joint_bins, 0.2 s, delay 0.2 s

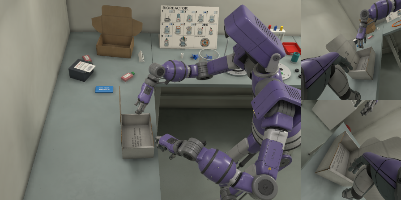R joints 57 29 -27 85 60 -69 -65, 590 -162 921, 40 -10 -91, 21 98 -2, 54, tips 14 12 125, 24 81 126, 7 82 125, -10 41 63. L joints 43 56 -22 113 80 -56 -21, 479 189 992, 16 -20 -97, -62 74 -26, 64, tips 15 -7 124, 24 -86 125, 6 -86 125, -10 -40 66. Torso joints 480. Base. Camera 624 1122 2137, -5 -74 -67, -100 3 4

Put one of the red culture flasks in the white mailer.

114 139 145 145 140 124 153 169 128 128 128 128 128 128 128 128 128 128 128 128 128 128 128 128 128 128 128 170 128 128 128 128 128 128 128 128 128 128 128 128 128 128 128 128
